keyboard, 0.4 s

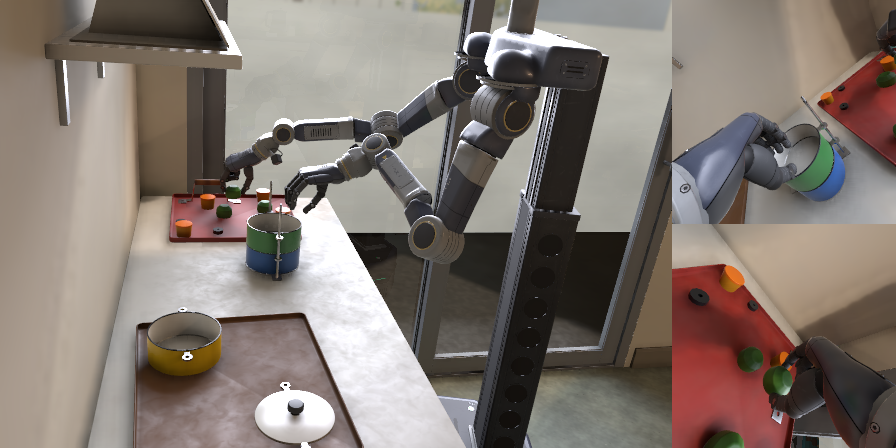R -256 632 1785, -18 96 20, -96 -12 -26, 25, tips 16 19 124, 15 74 125, 6 45 63, -10 42 56, -22 42 51. L -45 546 1460, -36 93 -4, 93 36 11, 24, tips 15 -27 124, 21 -67 126, 4 -66 125, -13 -67 122, -28 -69 109. Base. Camera 706, 3 37 93, 100 -9 0

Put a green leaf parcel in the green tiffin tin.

R> d13 r65 s61 e9 x15 L> a17 r59 s62 e1 x1
